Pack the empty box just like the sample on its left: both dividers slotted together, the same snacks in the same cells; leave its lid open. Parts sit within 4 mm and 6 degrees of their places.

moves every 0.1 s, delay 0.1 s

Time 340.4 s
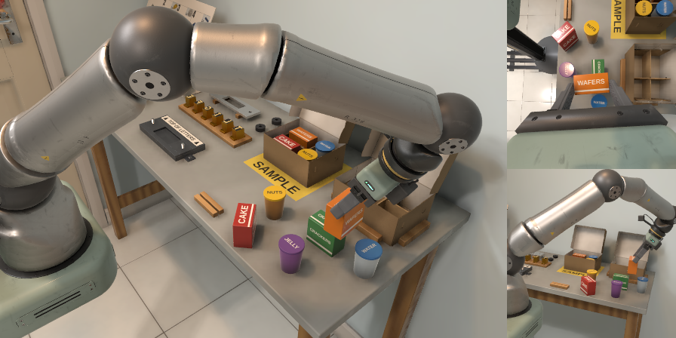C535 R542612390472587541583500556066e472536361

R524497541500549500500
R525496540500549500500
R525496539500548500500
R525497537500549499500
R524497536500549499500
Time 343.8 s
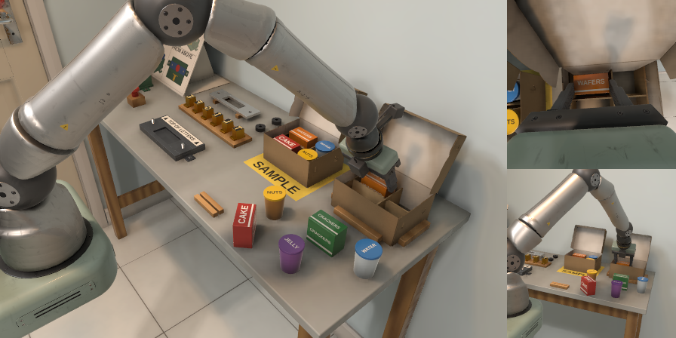C535 R568635431540586532563500422066e473533391

hold
R499499499
R497494497
R494486494
R488475488499498501500
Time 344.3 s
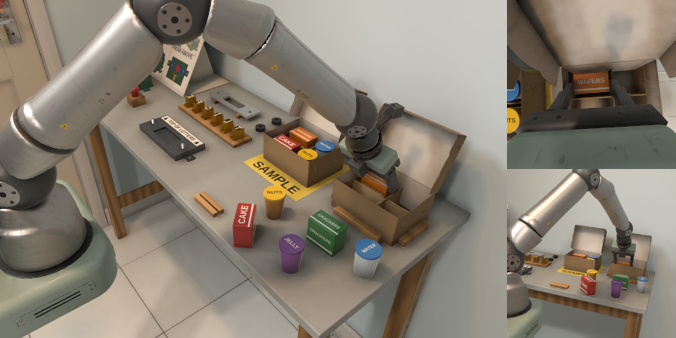C535 R567634430540586532563500422071e471531390

R483467482499495501500
R483473474499489502500
R486485468497482503500
R490495466496479503500
R492499468497478503495
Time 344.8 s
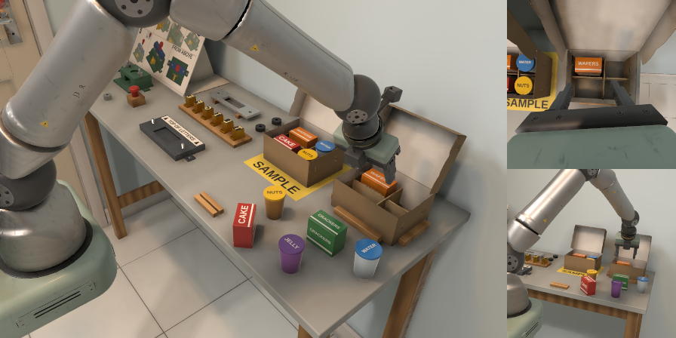C535 R559622419532588536575500433071e464524381

R493502468497478503500
R493502467496478502500
R492502467495478502500
R493502467495479502500
R493502466496479501500
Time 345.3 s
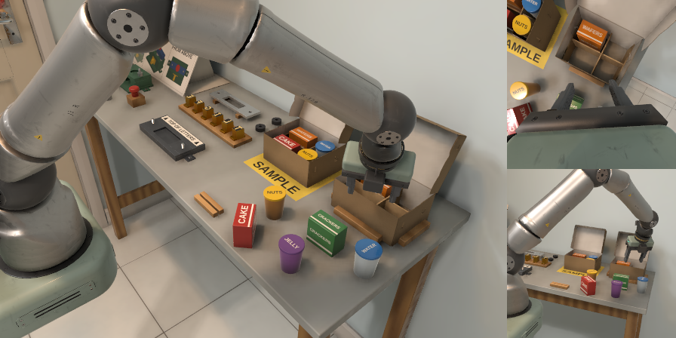C535 R555622401512592538595500470066e467528369

R492503464496480501500
R493509462497487501500
R495515465499494500500
R497518478
R498517493
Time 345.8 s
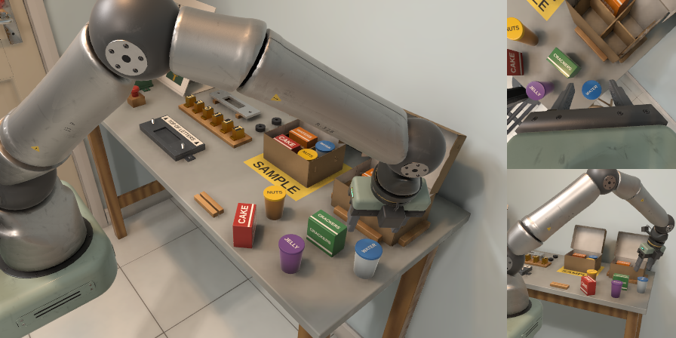C535 R551627380501594535600500498066e469533359

R500512500
R500507500
hold
hold
hold
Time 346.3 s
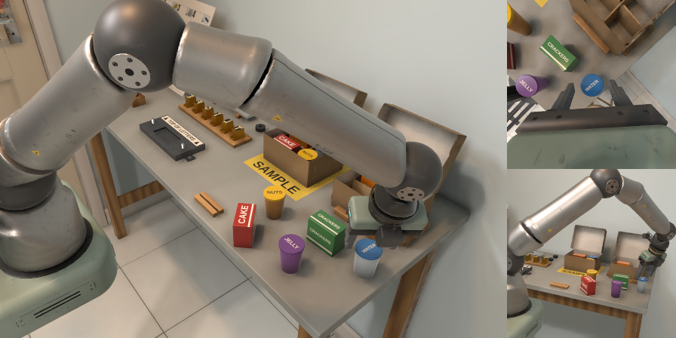C535 R551631380501594535600500498066e470534359

R500507500
R501513500499500500500
R500513500
R500509500500500500479
hold
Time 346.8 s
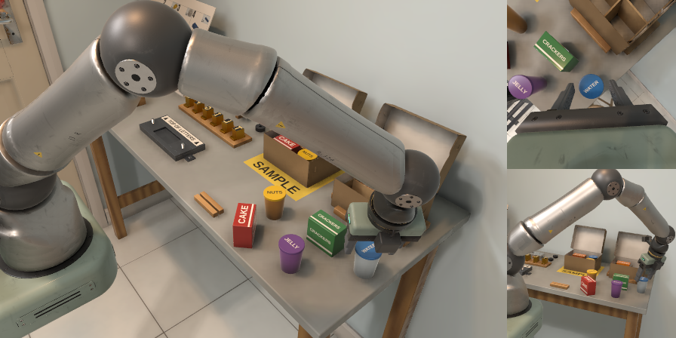C535 R551636380501594534600500498063e472537359

hold
R500500500
R500500500500501500496
hold
hold
R500491500
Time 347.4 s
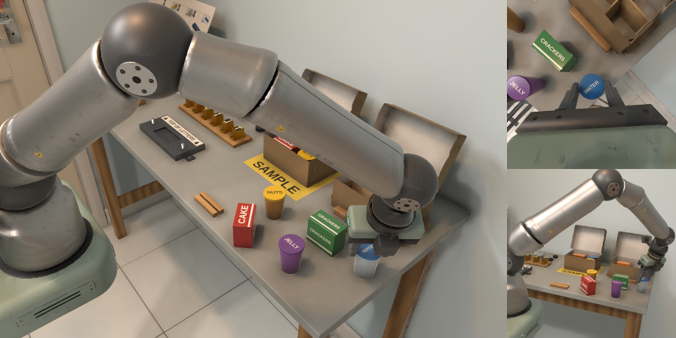C535 R551636379501594534600500498047e472536359

R500481500
R501465501500501500500
R503455504500505500500
R511457515500518500500
R520467525500532500500
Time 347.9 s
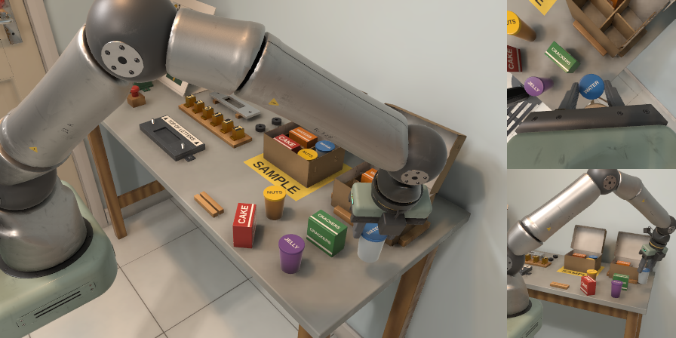C535 R552620381504594534600500490047e466529363

R525481531500540500500
R525490531500543500500
R525494531500544500500
R525495531500544500500
R525494531500544500500
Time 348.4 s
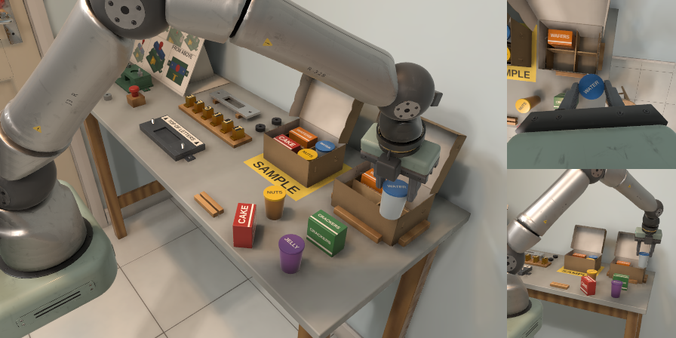C535 R564613396524594524571500429047e465525378

R525494531500543500500
R526495534500535499500
R525498535500524499500
R518506525500512500500
R509513513500504500500
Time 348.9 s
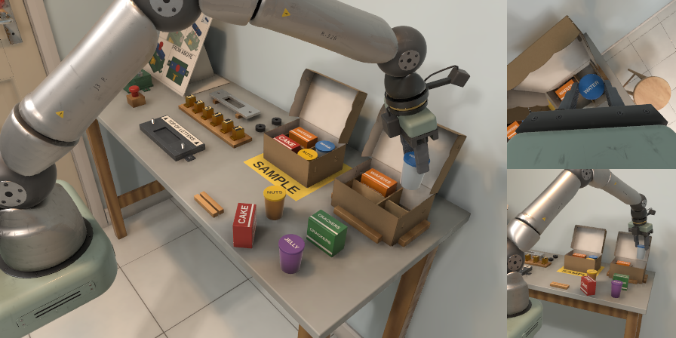C535 R579610415534594503508500400047e473534403

R503512504
R500507501
hold
hold
hold
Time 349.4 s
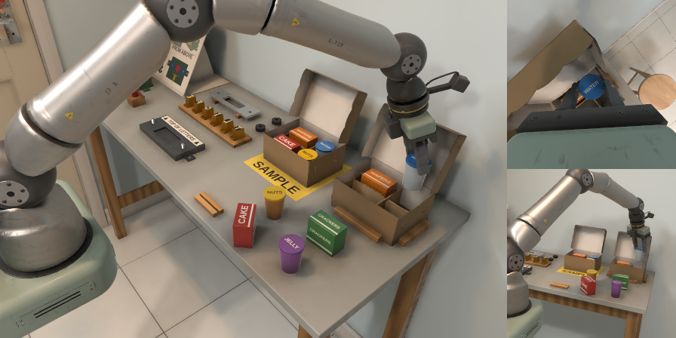C535 R580615417534594502506500400047e474536404

hold
R500506499
R500514499
R500523500
R500529500
R500532500
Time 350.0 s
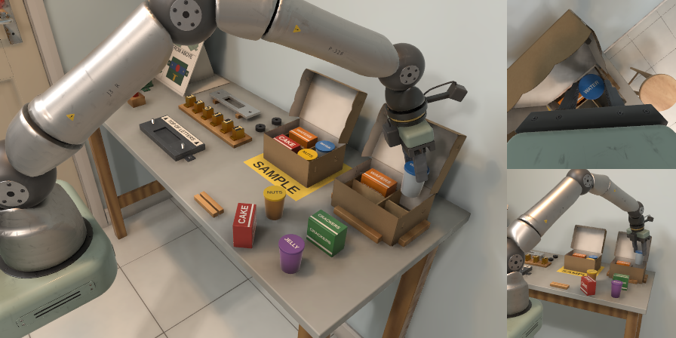C535 R580622417534594502506500400047e476539404

R500530500
R500524500
R500516500
R499509500
R499505500
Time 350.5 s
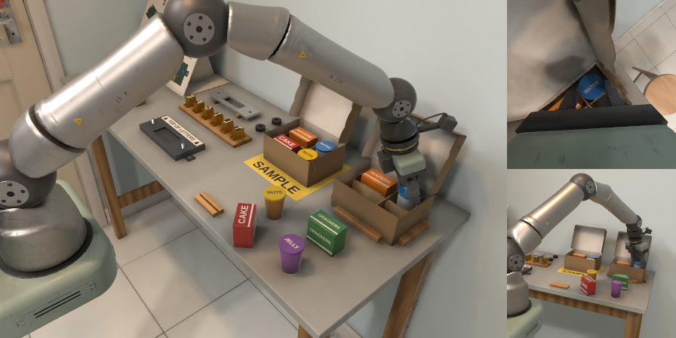C535 R580635417534594502506500400047e479543405

R500502500
hold
hold
R500501500500500500510
R500501500500500500503
R499497500
